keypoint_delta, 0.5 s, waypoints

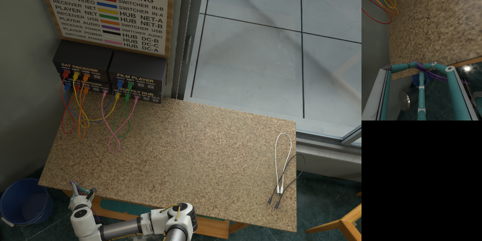R -345 1403 326, -31 75 58, 35 66 -67, 20, tips 0 -19 199, 8 5 200, -17 10 199. Base. Camera 1419, 8 89 44, 100 -8 0

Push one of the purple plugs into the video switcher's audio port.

R500500500499496503502502497t500500500i504502500m500500500 B500499500
